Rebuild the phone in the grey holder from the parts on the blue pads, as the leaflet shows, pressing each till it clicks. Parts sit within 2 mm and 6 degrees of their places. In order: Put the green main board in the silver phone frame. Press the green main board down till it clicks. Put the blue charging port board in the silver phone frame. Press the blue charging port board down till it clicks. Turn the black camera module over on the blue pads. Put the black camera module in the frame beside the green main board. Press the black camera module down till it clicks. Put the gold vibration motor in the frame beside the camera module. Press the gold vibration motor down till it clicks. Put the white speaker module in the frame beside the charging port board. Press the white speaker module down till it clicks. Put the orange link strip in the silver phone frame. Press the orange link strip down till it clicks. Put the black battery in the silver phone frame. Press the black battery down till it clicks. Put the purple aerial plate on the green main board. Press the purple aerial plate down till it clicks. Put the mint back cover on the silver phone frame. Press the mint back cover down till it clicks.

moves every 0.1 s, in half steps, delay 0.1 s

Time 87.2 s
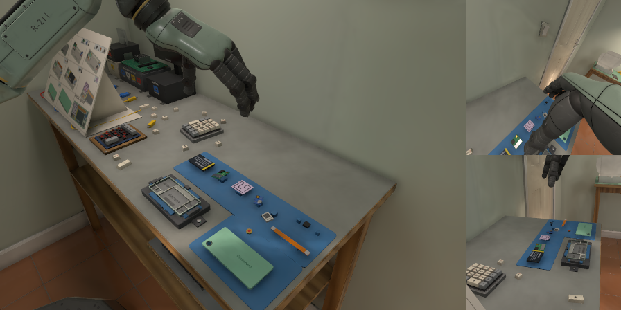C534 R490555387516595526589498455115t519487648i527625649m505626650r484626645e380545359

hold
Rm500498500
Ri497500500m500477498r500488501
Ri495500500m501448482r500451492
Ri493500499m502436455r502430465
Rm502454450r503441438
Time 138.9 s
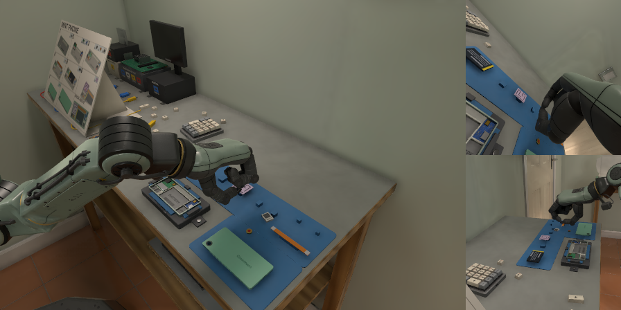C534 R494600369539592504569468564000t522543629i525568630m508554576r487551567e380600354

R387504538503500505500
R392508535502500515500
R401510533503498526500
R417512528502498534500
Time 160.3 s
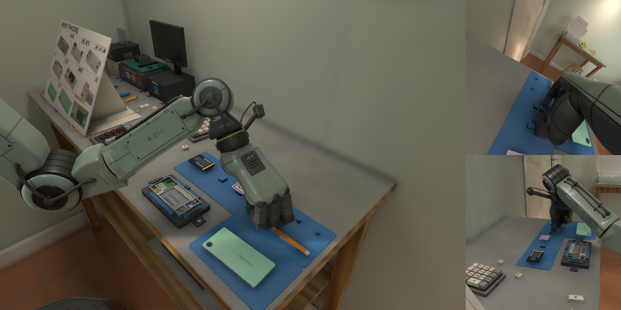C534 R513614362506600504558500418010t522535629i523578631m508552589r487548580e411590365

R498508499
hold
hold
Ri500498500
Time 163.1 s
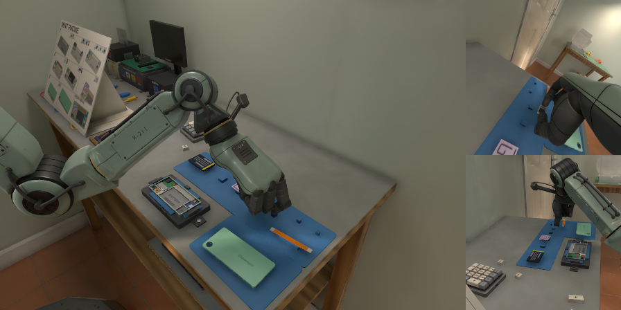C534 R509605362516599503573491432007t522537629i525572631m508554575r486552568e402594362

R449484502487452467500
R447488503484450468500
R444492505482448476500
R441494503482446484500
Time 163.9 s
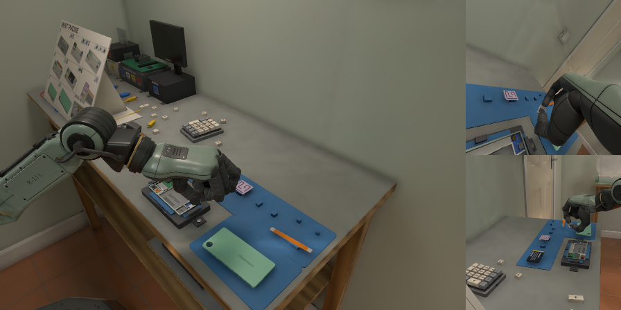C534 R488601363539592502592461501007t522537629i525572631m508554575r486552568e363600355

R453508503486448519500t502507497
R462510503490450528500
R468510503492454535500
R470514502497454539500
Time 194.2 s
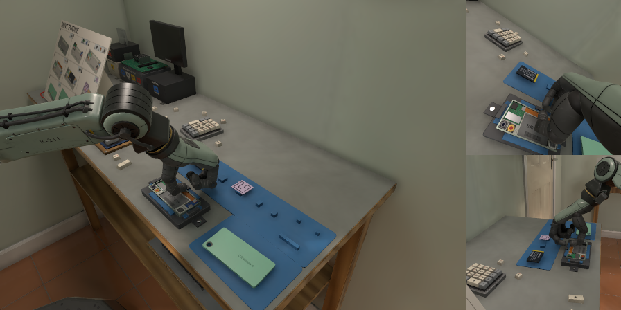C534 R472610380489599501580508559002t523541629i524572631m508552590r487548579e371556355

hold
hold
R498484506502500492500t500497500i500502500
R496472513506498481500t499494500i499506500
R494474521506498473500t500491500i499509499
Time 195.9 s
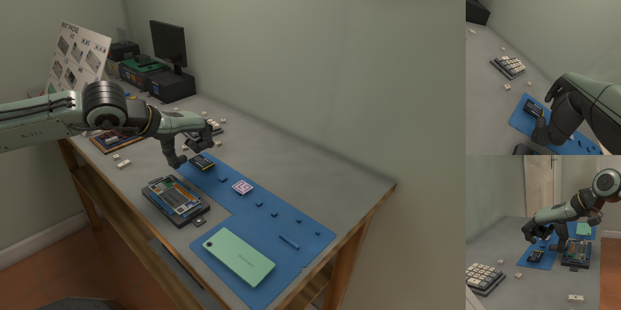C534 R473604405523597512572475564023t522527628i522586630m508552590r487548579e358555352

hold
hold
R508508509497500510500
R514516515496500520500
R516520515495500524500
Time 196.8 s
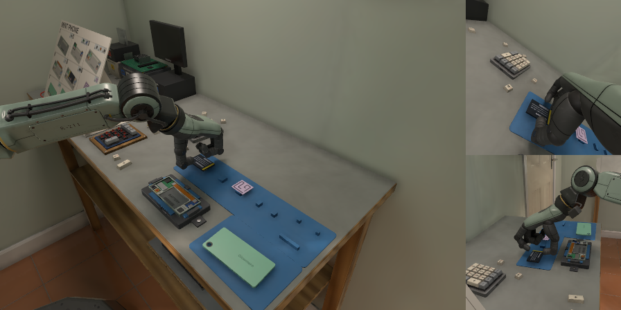C534 R476611409498600507576497565023t522527628i522586630m508552590r487548579e375556357

R501514502
R500510500
R500506500
hold
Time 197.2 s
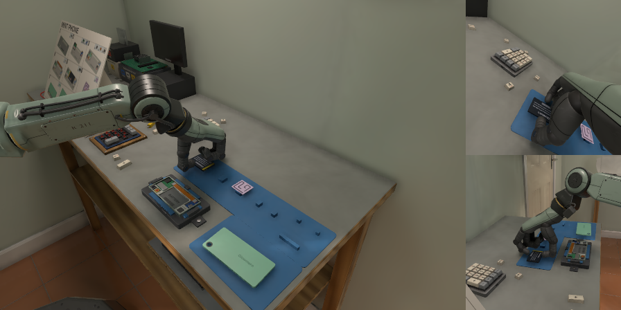C534 R476613409496600506576499565023t522527628i522586630m508552590r487548579e376556358

hold
Rt500501500i500499500
Rt500505500i501495500
hold
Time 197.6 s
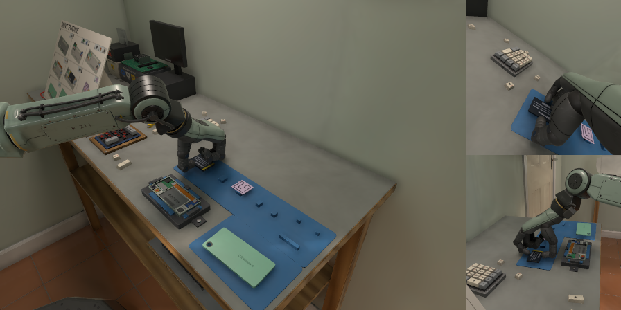C534 R476613409496600506576499566021t522528628i522585630m508552590r487548579e376556357

Ri501495500
Rt500498500i499500500
Rt500500499i500498499m500500499r500500499
Rt500503499i500496498m500500496r500500497
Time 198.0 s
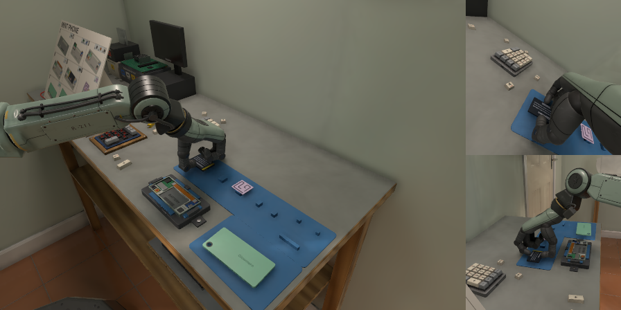C534 R476613409496600506576499565019t522529628i523582630m508552590r487549579e376556357

Rt500505499i501494498r500500496
Rm500500496
R500496500t500506498m500500496r500500497
R500490500i501494498m500500496r500500497
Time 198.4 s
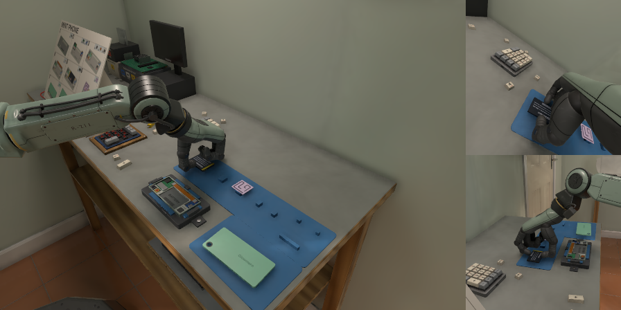C534 R476613409496600506576499565018t522529629i523582630m508552584r487549575e376556357

R500486500m500500496r500500497
R500482500m500500496r500501497
R500484500
R500486500m500500497r500501497
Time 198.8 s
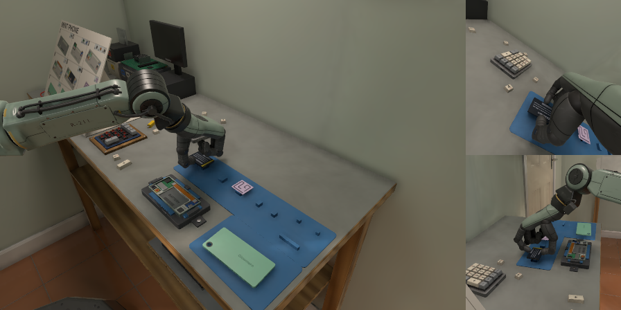C534 R476609409496600506576499566018t522530629i523582630m508553579r487549571e376556357

R500490500
Rm500501498r500501497
hold
hold
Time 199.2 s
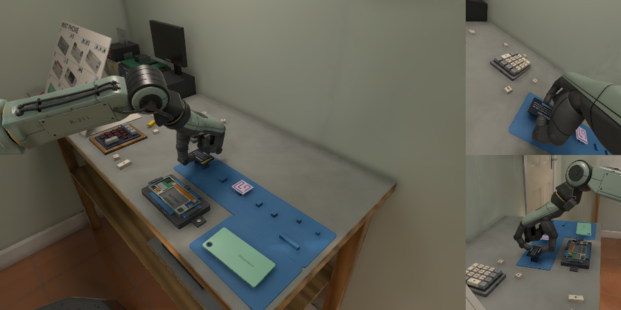C534 R476608409496600506576499565019t522530629i523582630m508553577r487551568e376556357

R495484488500486492500
R489472474499472481500
R483474459499464475500m500501499r500501500
R479482450498460472500
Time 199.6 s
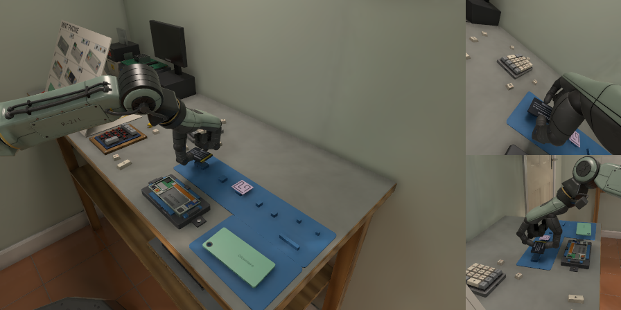C534 R475604404507600506562491578019t522530629i523582630m508554576r487551568e371556356

R478490439496456478500
R479496431494452486500
R480502427490450497500
R482508428489448509500
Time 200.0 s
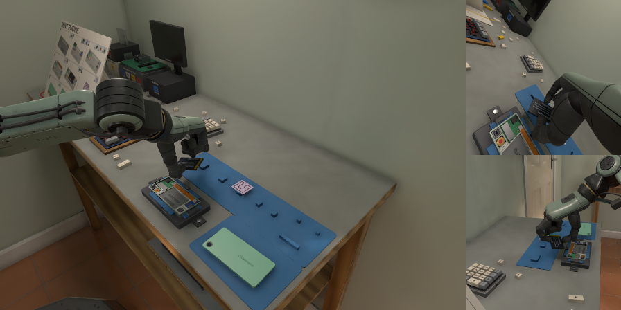C534 R471602391518598507534487593019t522530629i523582630m508554576r487552568e368556355

R486512433488450519500
R492518441487454531500
R496520457488462534500
R497520474493474525500
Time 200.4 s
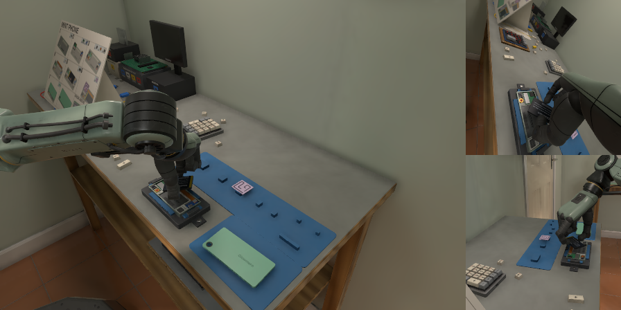C534 R467606377499600502497498600019t522530629i523582630m508554576r487552568e388554353

R498516487494486515500
R498510493496492507500
R499506498499496504500
R499504498499498502500
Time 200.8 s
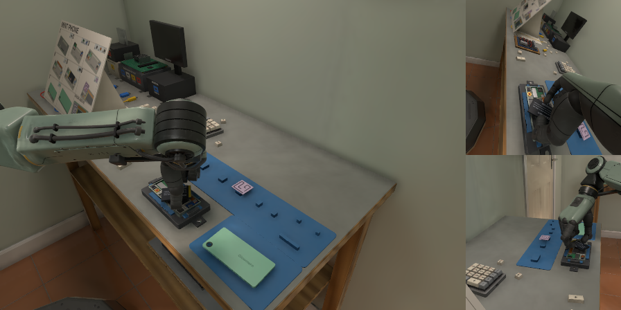C534 R466609375491600500489499599019t522530629i523582630m508554576r487552568e394553353

hold
hold
hold
hold
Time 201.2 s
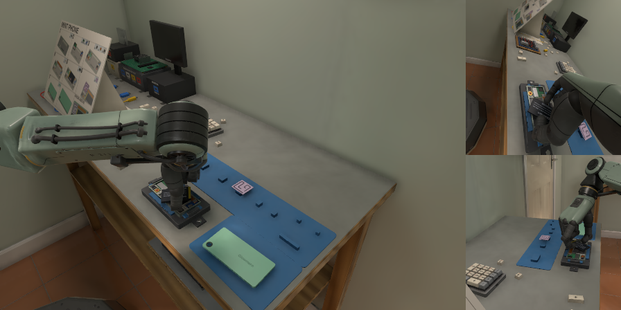C534 R466609374491600500489499599019t522530629i523582630m508554576r487552568e394553353

hold
hold
R500504500499500502500
R500506500
R499506502
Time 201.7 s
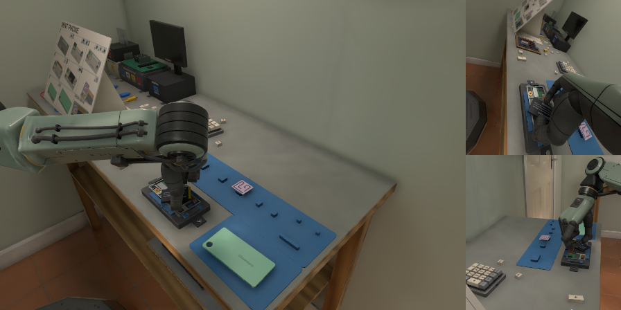C534 R466610374490600499489500599019t522530629i523582630m508554576r487552568e394553353

Rt501504499i501495499
R500502500t500501500i500498500
Rt500499500i500501500
hold
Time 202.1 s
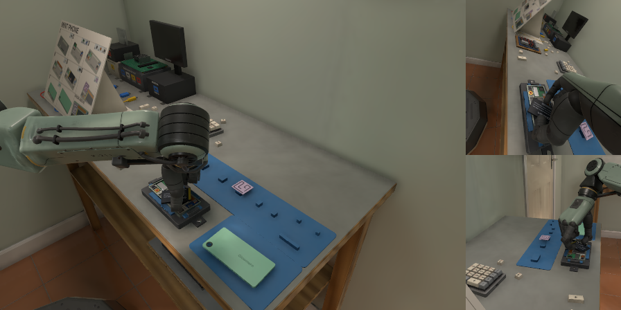C534 R466610375490600499489500599020t522529629i523582631m508554576r487552568e394553353

Rt500498500i500502500
Rt500498500i500503500m500499502r500499502
Rt500496500i499504500m500499506r500498506
Rt500497500m500500507r500499506
Rm500500507r500499507
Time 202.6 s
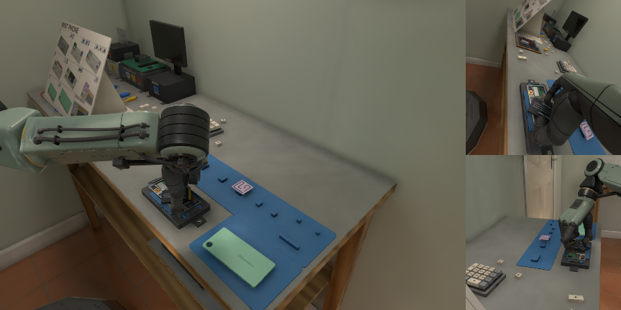C534 R466610375490600499489500599025t522526629i522586630m508553580r487550572e394553353

Rm500500507r500499506
Rm500499506
R500494500r500499503
R500490500
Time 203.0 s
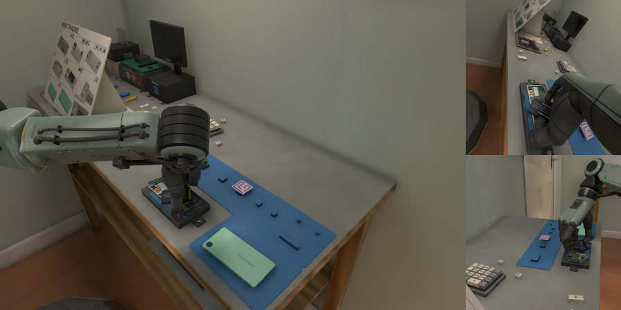C534 R466610375490600499489500599026t522525629i522587630m508553588r487549579e394553353

R500492500
Rm500500501
hold
hold
R500494500498520499500t500501500i500499500
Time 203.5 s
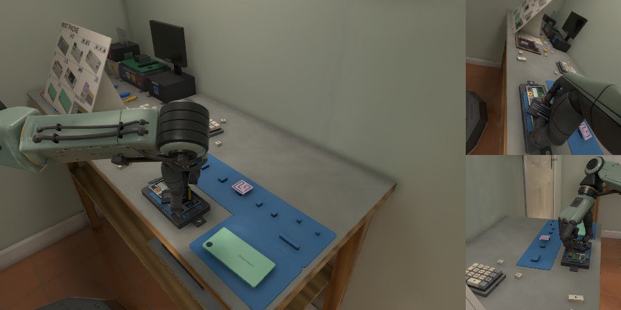C534 R466609375490600499489500599026t522525629i522587630m508553590r487548580e394553353

R500488500496544499500
R496488499494554498500
R496492499494558498500t500501500
R498494501495560496500
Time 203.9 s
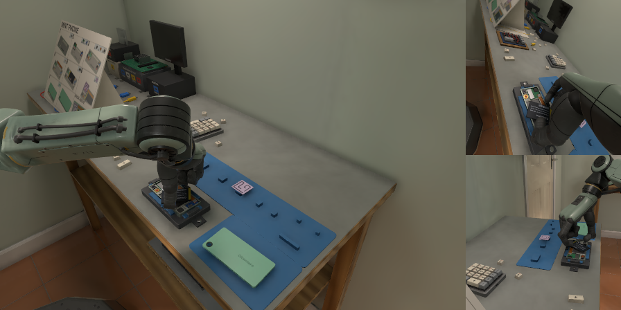C534 R466607374491600499521503598025t522526629i522586630m508553590r487548580e383555354

R498494501495558496500
R498496501495558496500
R498496499495558496500
R496496499497558497500
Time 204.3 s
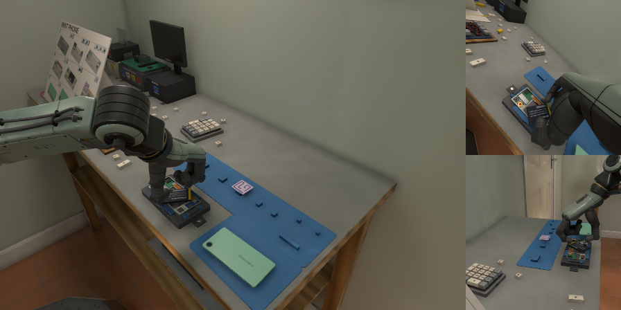C534 R466606375492600499557506582024t522526629i522586630m508553590r487548580e372556355

R496496499497558497500
R498498499495558496500
R498498501495556494500
R498498501497554495500
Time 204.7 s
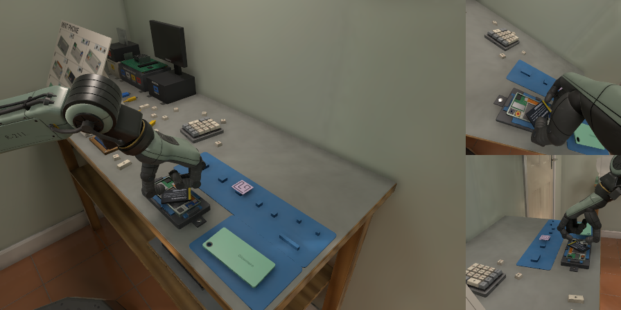C534 R465605374493600499590506544024t522526629i522586630m508553590r487548580e357555355

R498500499497552497500
R498500499497552497500
R498498499499552498500
R498498501499552498500
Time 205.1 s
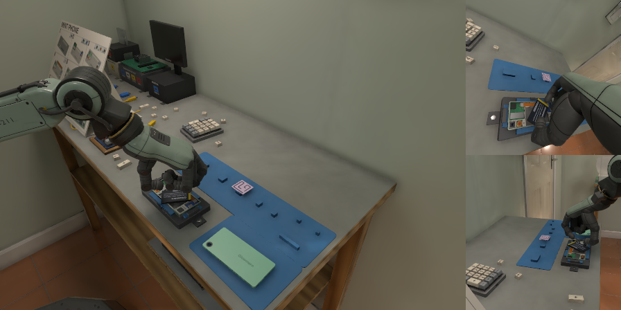C534 R465605374496600500600504505024t522526629i522586630m508553590r487548580e353555352

R498500501498552499500
R498500499498554499500
R498500499499556498500
R498500501499558498500
